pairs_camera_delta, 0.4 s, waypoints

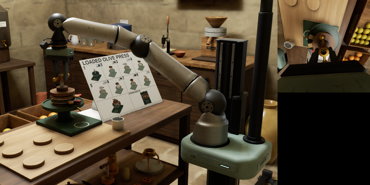R -327 -67 1422, 1 96 27, -92 -10 38, 34. Base. Camera 548, -1 -96 -28

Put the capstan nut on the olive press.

position x=+0 y=+13 z=+4 rotation rx=+0.0 ry=+1.0 rz=+0.3 grip=-10 | base forward=+0 left=+0 turn_left=+0.0
